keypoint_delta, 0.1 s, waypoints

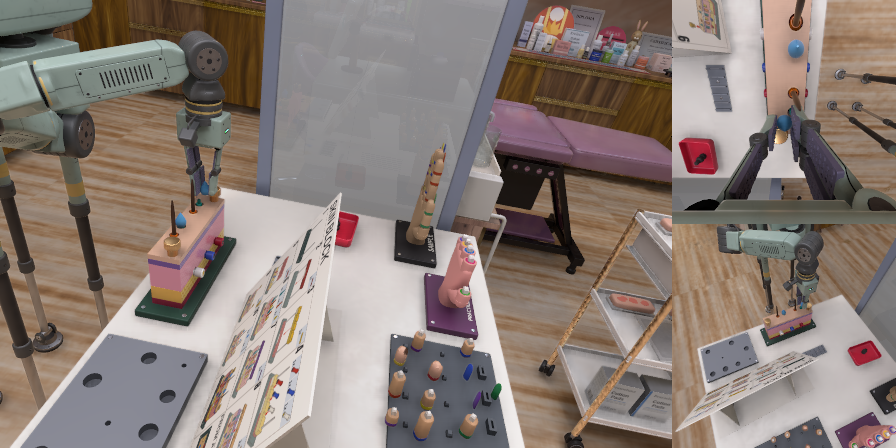R -196 444 785, 0 100 0, -99 0 14, 17. Camera 622, 8 53 84, 99 -14 0

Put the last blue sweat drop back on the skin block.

R487512501494501502503501500
